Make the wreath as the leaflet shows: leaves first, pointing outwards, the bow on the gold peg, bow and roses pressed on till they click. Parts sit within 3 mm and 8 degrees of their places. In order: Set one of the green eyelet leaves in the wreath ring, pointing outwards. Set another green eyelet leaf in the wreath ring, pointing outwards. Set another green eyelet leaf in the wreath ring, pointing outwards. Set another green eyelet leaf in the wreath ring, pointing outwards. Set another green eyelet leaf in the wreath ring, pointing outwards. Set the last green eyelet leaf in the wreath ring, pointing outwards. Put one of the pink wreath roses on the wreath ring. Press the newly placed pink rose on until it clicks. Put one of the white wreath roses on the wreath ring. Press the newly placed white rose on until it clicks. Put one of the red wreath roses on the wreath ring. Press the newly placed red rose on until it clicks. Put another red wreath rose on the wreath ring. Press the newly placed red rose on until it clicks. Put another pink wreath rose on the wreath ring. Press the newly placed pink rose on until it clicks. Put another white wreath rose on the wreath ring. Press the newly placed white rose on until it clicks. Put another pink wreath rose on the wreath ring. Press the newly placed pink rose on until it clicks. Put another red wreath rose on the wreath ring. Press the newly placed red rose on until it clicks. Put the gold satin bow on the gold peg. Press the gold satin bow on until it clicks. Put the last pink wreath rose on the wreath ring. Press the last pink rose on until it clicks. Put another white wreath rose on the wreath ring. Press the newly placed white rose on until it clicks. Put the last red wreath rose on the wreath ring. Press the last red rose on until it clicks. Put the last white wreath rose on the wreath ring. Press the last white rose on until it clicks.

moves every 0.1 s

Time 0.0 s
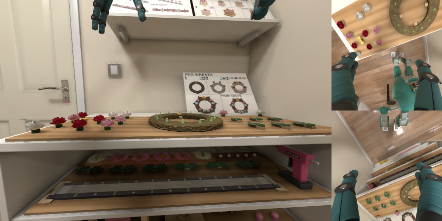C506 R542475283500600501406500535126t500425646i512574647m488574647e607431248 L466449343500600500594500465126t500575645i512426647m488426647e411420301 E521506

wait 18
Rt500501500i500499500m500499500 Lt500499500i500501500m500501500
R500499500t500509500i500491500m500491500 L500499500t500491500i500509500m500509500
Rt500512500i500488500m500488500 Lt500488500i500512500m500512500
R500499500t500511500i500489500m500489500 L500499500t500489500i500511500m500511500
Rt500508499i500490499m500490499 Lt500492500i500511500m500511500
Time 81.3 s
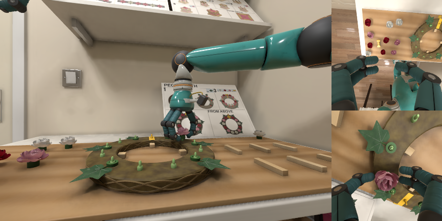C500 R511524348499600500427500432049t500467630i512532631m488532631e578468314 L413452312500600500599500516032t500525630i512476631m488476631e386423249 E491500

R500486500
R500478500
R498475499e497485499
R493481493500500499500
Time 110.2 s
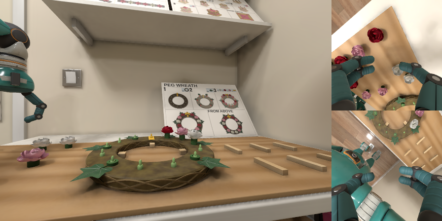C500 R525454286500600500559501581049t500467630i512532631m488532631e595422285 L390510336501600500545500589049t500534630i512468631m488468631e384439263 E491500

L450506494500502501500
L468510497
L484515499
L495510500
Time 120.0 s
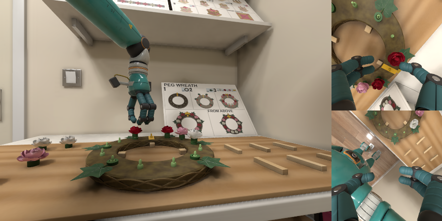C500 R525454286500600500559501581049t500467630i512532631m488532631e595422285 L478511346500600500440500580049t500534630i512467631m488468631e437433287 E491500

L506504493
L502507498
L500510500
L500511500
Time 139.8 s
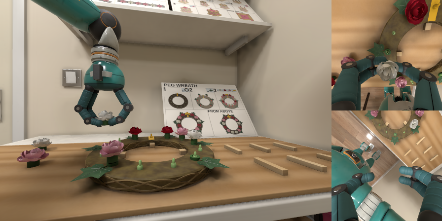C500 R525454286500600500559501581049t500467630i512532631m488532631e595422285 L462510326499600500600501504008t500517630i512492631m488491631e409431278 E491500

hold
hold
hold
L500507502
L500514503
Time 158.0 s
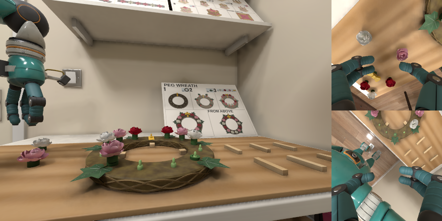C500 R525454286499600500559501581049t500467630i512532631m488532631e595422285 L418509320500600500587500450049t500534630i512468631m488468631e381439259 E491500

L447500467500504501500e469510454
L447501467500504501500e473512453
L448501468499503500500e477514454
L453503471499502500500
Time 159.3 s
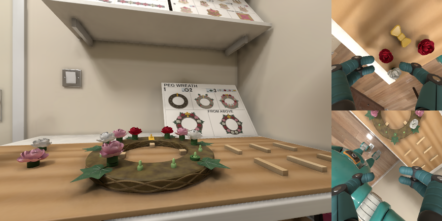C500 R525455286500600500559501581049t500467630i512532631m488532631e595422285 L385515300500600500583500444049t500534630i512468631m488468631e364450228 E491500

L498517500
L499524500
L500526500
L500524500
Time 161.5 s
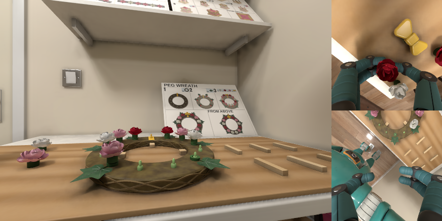C500 R525455286500600500559501581049t500467630i512532631m488532631e595422285 L385529300500600500583500444008t500516628i512492629m488490630e364452230 E491500

L501480500t500496499m500504499
L504465501500498500500t500497500i500502500
L511455502500495500500t500497499
L528465504500489500500m500503499e506487509
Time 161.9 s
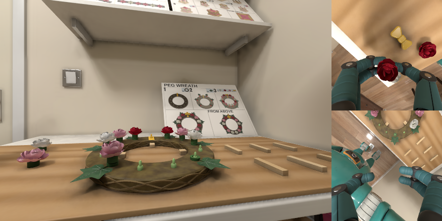C500 R525455286500600500559501581049t500467630i512532631m488532631e595422285 L387515300500600500585500447007t500516629i512492630m488491630e364450229 E491500

L545482507499483500500
L553493510499479500500t500498499
L556498510500478500500t500499500m500502500
L557500509500478499500e519483534
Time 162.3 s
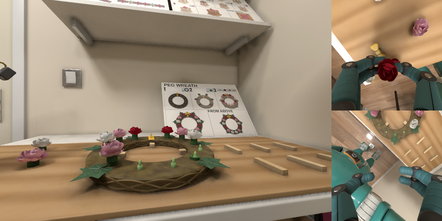C500 R525454286500600500559501581049t500467630i512532631m488532631e595422285 L409510304499600500596501474007t500516629i512492630m488491631e370443240 E491500

L558500509500477499500i500501499m500502499e523482536
L558500510500477500500e527483538
L557501509500477500500i500501500e531483537
L557500509500477499500t500499500m500501499
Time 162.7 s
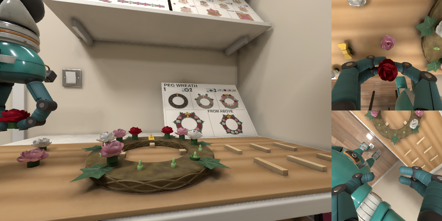C500 R525455286500600500559501581049t500467630i512532631m488532631e595422285 L434510308499600500600501508008t500516629i512492630m488491631e382435257 E491500

L556500509500478499500
L553500509500479500500
L548500508500481500500m500501500e538488525
L538500506501485499500t500500499
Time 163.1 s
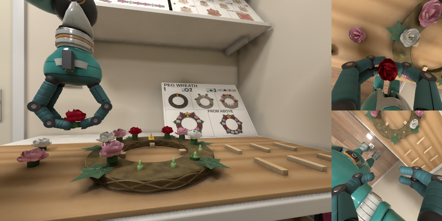C500 R525455286500600500559501581049t500467630i512532631m488532631e595422285 L457510311499600499592501538008t500517630i512492630m488491631e399430271 E491500

L526500505501489499500i500500499
L516500503500493499500
L510500502500496500500t500499500
L506500501500498500500i500501500
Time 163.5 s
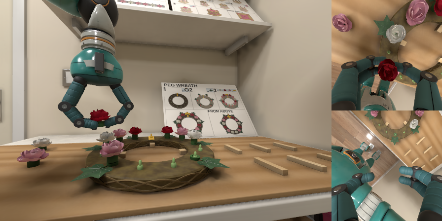C500 R525454286500600500559501581049t500467630i512532631m488532631e595422285 L466510313500600500587500549009t500517629i512492630m488491631e406429275 E491500

L504499501t500498500m500502499
L502499501500499499500t500498499
L500500500t500497499i500502499
hold
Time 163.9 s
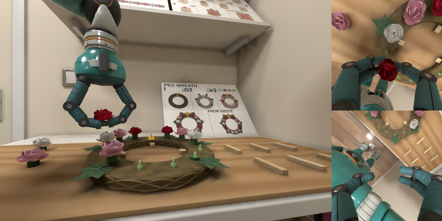C500 R525454286500600500559501581049t500467630i512532631m488532631e595422285 L467510313501600500586500550008t500516629i512492630m488491631e406429275 E491500

Lt500498500
Lt500499500i500501500
hold
hold
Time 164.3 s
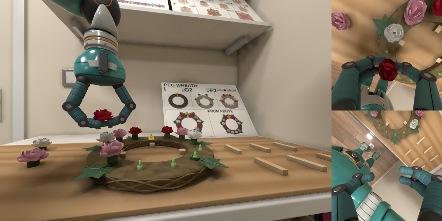C500 R525454286500600500559501581049t500467630i512532631m488532631e595422285 L467510313501600500586500550008t500516630i512492630m488491631e406429275 E491500

L499509502
L497517503
L496520504500500501500
L497519503
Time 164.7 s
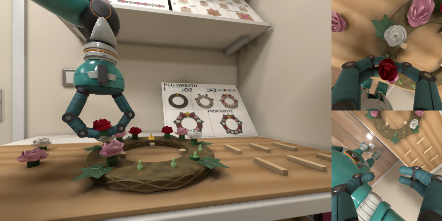C500 R525454286500600500559501581049t500467630i512532631m488532631e595422285 L466515314500600500586500550008t500516630i512492631m488491631e406431277 E491500

L499516502
L500512501
L500508501
L499506500
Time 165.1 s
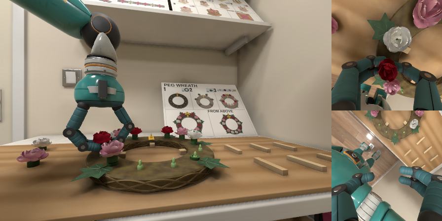C500 R525454286500600500559501581049t500467630i512532631m488532631e595422285 L466521315500600500586500550008t500516630i512492631m488491631e407434279 E491500

L500505500
L500505500m500501500e502498500
hold
hold
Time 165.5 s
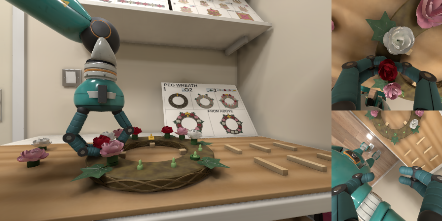C500 R525454286500600500559501581049t500467630i512532631m488532631e595422285 L465523315500600500586500550008t500516630i512492631m488491631e407434279 E491500

hold
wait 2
Lt500499500
Lt500501500i500501500m500501500
Lt500502500i500498500m500498500
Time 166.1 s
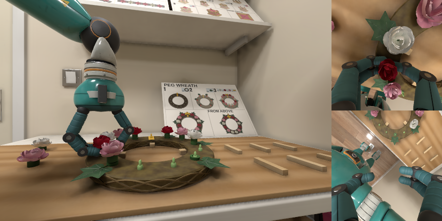C500 R525454286500600500559501581049t500467630i512532631m488532631e595422285 L466523315500600500586500550008t500517630i512492631m488491631e407434279 E491500

Lt500503500i500497500m500497500
Lt500504500i500495500m500495500
Lt500507500i500489500m500489500
Lt500513500i500482500m500483499
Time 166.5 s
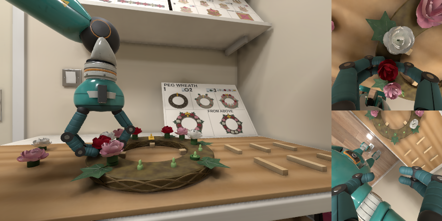C500 R525454286500600500559501581049t500467630i512532631m488532631e595422285 L465523315500600500586500550018t500521630i512487631m488486631e407434279 E491500

Lt500514502i500480501m500481500
Lt500509501m500487500
hold
Li500497500
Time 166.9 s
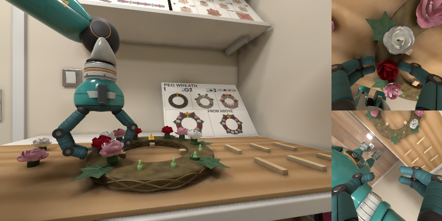C500 R525454286500600500559501581049t500467630i512532631m488532631e595422285 L465523315500600500586500550047t500534631i512469631m488469631e407434279 E491500

Lt500500499
hold
hold
L500494500
L500486500
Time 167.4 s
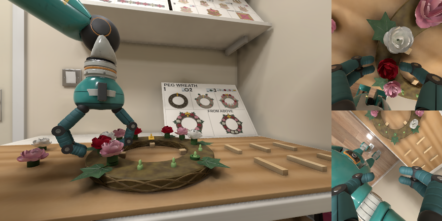C500 R525454286500600500559501581049t500467630i512532631m488532631e595422285 L465521315500600500586500550049t500534630i512468631m488468631e407434279 E491500

L500477500
L499473499
L493480495
L486490491
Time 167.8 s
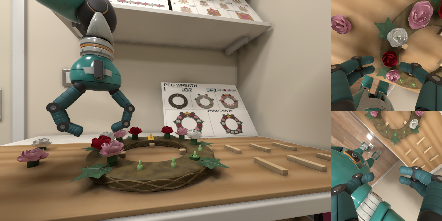C500 R525454286500600500559501581049t500467630i512532631m488532631e595422285 L464512314500600500586500550049t500534630i512468631m488468631e405430275 E491500

L484497490
L486500491
L492504495
L498508499
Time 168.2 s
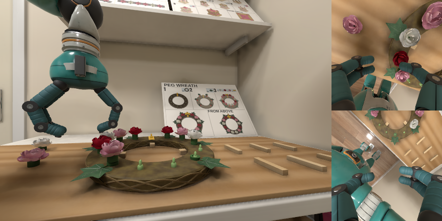C500 R525454286500600500559501581049t500467630i512532631m488532631e595422285 L459513310500600500586500550049t500534630i512468631m488468631e399430271 E491500

L500510500
L500510500
L500511500e503501503
L499513499
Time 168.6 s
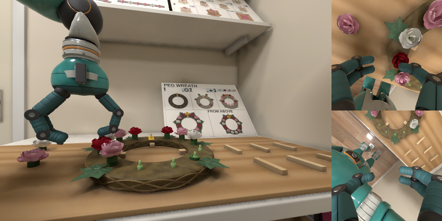C500 R525454286500600500559501581049t500467630i512532631m488532631e595422285 L459515311501600501586499550047t500532627i512468631m488468631e399431272 E491500

Lt500502504
hold
Lt500503507
Lt500504507
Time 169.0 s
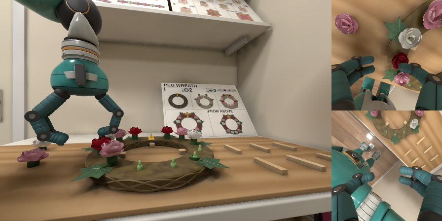C500 R525455286500600500559501581049t500467630i512532631m488532631e595422285 L459515311502600502586498550047t500531627i512468631m488468631e399431272 E491500

L497509498t500497505i500504499m500504499
L497502498t500496503i500505499
L495494498m500504499
L486488498499502502500t500496501i500505500m500505500
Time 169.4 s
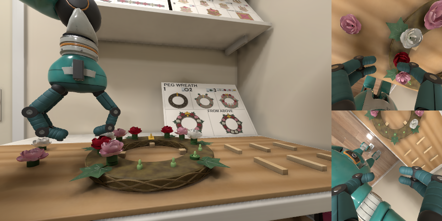C500 R525454286500600500559501581049t500467630i512532631m488532631e595422285 L458514310501600500586499550040t500529629i512471631m488471630e399430271 E491500

L476484498500503501500t500499500i500502500m500502500
L460489497500505501500t500494497i500506498m500506498
L446496496500508501500t500500499i500501500m500501500e465508470
L438501496499509500500t500495498i500506498m500505498e463512465
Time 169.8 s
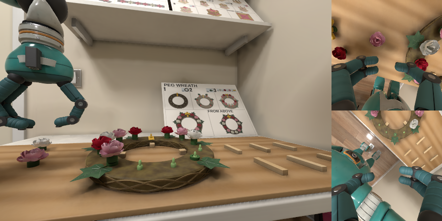C500 R525454286499600500559501581049t500467630i512532631m488532631e595422285 L438510309500600500591500541032t500525628i512476630m488476630e387432261 E491500

L437501495500508500500t500501502i500500501m500500501e465516464
L436500495500508501500t500498500i500503500m500503500e469517464
L437500495500509501500t500502501i500498501m500498501e475515465
L443504496500508500500
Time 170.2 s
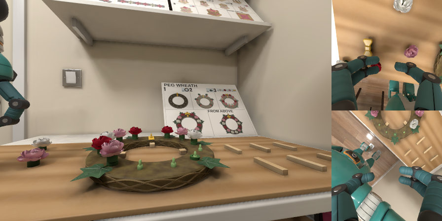C500 R525454286500600500559501581049t500467630i512532631m488532631e595422285 L411510307500600500595500530030t500525629i512477630m488477630e373439245 E491500

L452506497500506500500m500498501
L468511498500504501500
L485514499500503501500
L496510500
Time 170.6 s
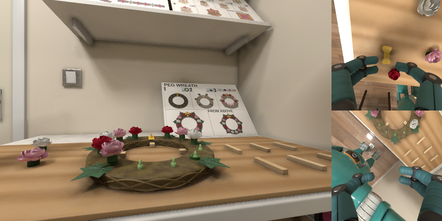C500 R525454286500600500559501581049t500467630i512532631m488532631e595422285 L399514306500600500597500524033t500526629i512476630m488475631e369444238 E491500

L499504500
hold
hold
hold
L501507500
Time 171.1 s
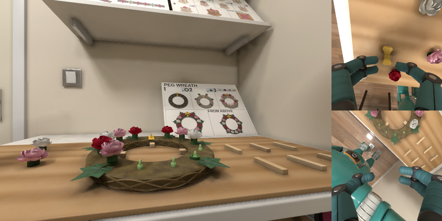C500 R525454286500600500559501581049t500467630i512532631m488532631e595422285 L399515306500600500597500524033t500526629i512476630m488475631e368444238 E491500

L501514500
L501520500
L500522500
L500519499
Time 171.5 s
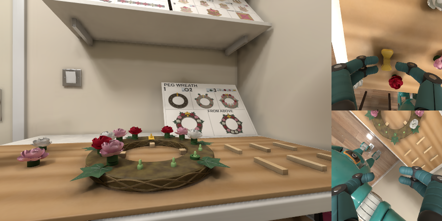C500 R525454286500600500559501581049t500467630i512532631m488532631e595422285 L399523306500600500597500524033t500526629i512476630m488475631e368446240 E491500

L500514499e501501504
L500508500e502498503
hold
hold
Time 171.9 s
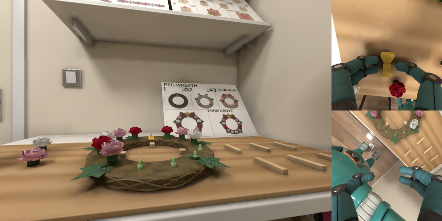C500 R525454286500600500559501581049t500467630i512532631m488532631e595422285 L399527306500600500597500524033t500526629i512476630m488475631e369446241 E491500

hold
Lt500495500i500504500m500504500
L500501500t500494500i500510500m500510500
Li500505500m500505500
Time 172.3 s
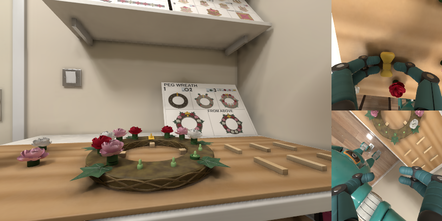C500 R525454286500600500559501581049t500467630i512532631m488532631e595422285 L399527306500600500597500524026t500522629i512479630m488479631e369446241 E491500

Lt500497500i500505500m500505500
Li500503500m500504500
Lt500498500
Lt500497500
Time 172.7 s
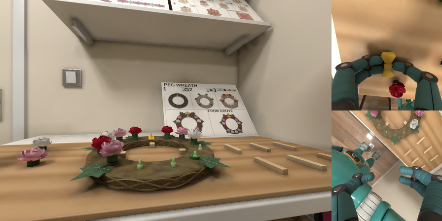C500 R525454286500600500559501581049t500467630i512532631m488532631e595422285 L399527306500600500597500524018t500519629i512485630m488485631e369446241 E491500

Lt500501500
Lt500499499i500502499m500502499
L500499500t500497498i500504498m500504498
L500491500t500495498
L501480501500499500500
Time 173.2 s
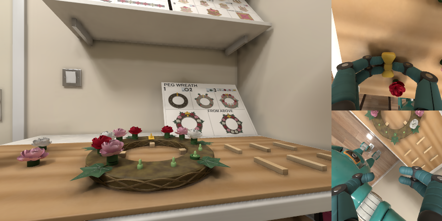C500 R525454286500600500559501581049t500467630i512532631m488532631e595422285 L399525306500600500597500524014t500518629i512486630m488487630e369446241 E491500

L503465502500498500500t500495498i500504499m500504498
L508456505499496500500
L523464513499490500500t500496499m500504499
L537480521500483500500e520481530
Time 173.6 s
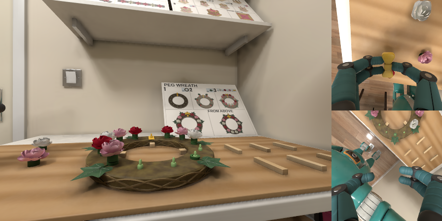C500 R525454286500600500559500581049t500467630i512532631m488532631e595422285 L404510309500600500595500532012t500517629i512487630m488487630e371442242 E491500

L545493526500479500500t500497499i500503499e526481538
L548498528500477500500t500498499i500502499m500502499e530485541
L549500527500477500500t500499500i500501500m500501500e533488540
L549500527500477500500e536490538
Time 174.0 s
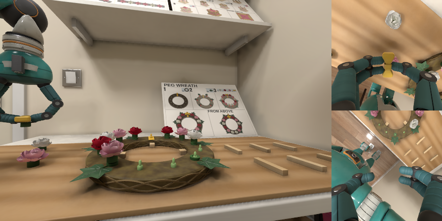C500 R525455286500600500559501581049t500467630i512532631m488532631e595422285 L425508320500600499579501561012t500517629i512487630m488488630e384435259 E491500

L549500528500477500500t500499500e538492536
L549500528500477500500t500500499m500501500e540495534
L549500528501477500500i500501500e542497531
L548501527501476500500e545499529
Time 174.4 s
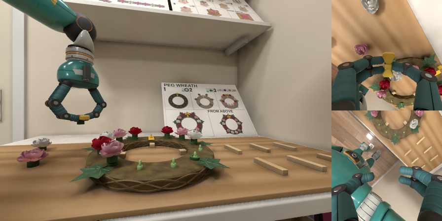C500 R525455286500600500559501581049t500467630i512532631m488532631e595422285 L446508332500600499553501585013t500518629i512487630m488487631e402432275 E491500

L548500527501476500500t500499500i500500499m500500499e547502527
L549500528500477500500t500500501e549505524
L549500528500477499500
L548500527501477500500t500499500i500500501
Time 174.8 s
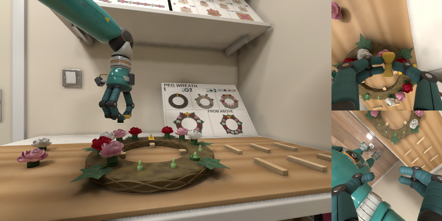C500 R525455286500600500559500581049t500467630i512532631m488532631e595422285 L468508344500600499520501598014t500518630i512487630m488487630e424435286 E491500

L544501525501479500500t500498499i500501500m500501500
L540500523501481500500
L531500518500486500500t500498499i500502499m500502500
L521500512500490500500
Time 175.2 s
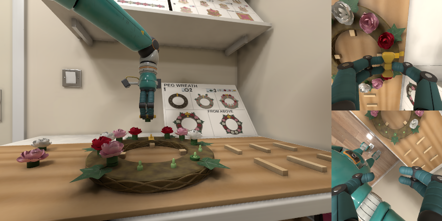C500 R525455286500600500559501581049t500467630i512532631m488532631e595422285 L485508354500600499492501600014t500518630i512487630m488487631e445443292 E491500

L513499508501493500500
L508500506501496500500i500501500
L505500504501498500500m500501500
L503500502t500499500
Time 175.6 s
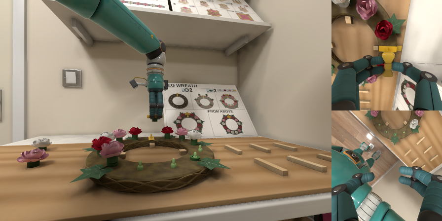C500 R525455286500600500559501581049t500467630i512532631m488532631e595422285 L490508357500600500484500599014t500518629i512487631m488487631e451447293 E491500

L501499501500499500500
Lm500501499
hold
hold
